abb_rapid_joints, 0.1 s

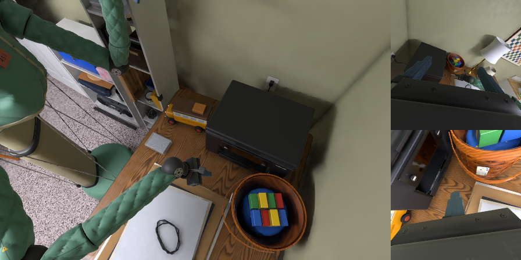R joints 13 63 -29 104 -151 50 52, 766 -554 228, 67 -11 -73, -21 -98 -5, 0. L joints 45 -11 -14 123 -143 98 11, 716 -95 781, 54 -78 -32, -74 -62 25, 110. Torso joints 946. Camera 668 -797 1121, 11 47 -88, 96 -29 -4
T_ROB_R: MoveAbsJ [12.7,62.5,-29.2,104.2,-150.6,50.4,52.0], vmax, fine, tool0;
T_ROB_R: g_MoveTo 0.0;
T_ROB_L: MoveAbsJ [45.4,-10.5,-14.1,122.9,-143.2,97.9,10.8], vmax, fine, tool0;
T_ROB_L: g_MoveTo 110.0;
Set_torso [945.6];

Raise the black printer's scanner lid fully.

T_ROB_R: MoveAbsJ [19.1,59.1,-32.0,100.8,-148.2,49.2,43.9], vmax, fine, tool0;
T_ROB_R: g_MoveTo 0.1;
